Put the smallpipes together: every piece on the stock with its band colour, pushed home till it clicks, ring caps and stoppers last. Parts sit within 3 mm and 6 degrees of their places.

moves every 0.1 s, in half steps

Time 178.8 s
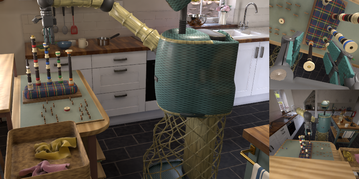C522 R370594678501600501469499595057e448545768

R545584424499552502500
R542596432497552501500
R539602437498550499500e483510472
R536604438498550499500
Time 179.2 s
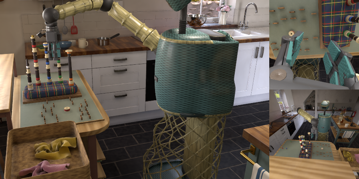C522 R379613663500600501508499600057e446545761

R537606436499550502500
R539602437499548502500
R539604437497548501500
R535604439497548501500
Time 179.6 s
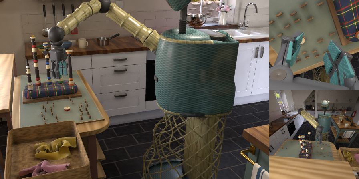C522 R387637648500600500545500589057e442546750

R534604441500540500500
R535604444500532500500
R529594452499520502500
R523578465497508501500
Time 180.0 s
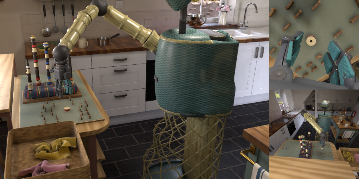C522 R394660636500600501565500576057e438550735

R514550478498502499500
R507524490
R503508495
hold
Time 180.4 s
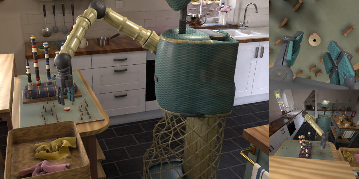C522 R396667633500600500566500575057e436553731

R500500500
hold
hold
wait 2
R499498502
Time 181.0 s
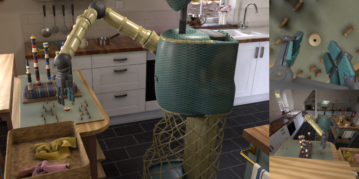C522 R396667633500600500566500575057e436553731

hold
hold
hold
R503516499
R502534501499500502500
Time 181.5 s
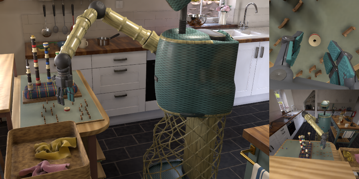C522 R396668633500600500566500575057e436553731

R502544501
R502544501
R502536501
R500524500
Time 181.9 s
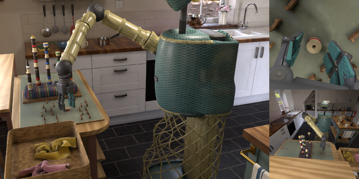C522 R396678634500600499566501575057e434557729

R500510500
hold
R501500498
hold
hold
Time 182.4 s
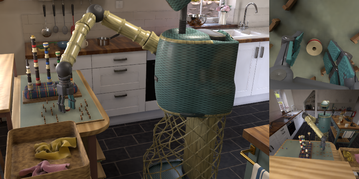C522 R396679633500600499566501575057e433558729

hold
R502498501500502500460
R500500500500502500460
R500500500500500500460
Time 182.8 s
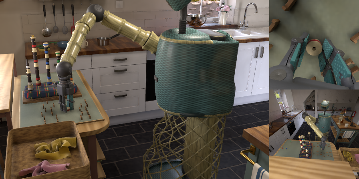C522 R396679634499600499567501574029e433558729

R500500500500498500466
hold
hold
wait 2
R501482498
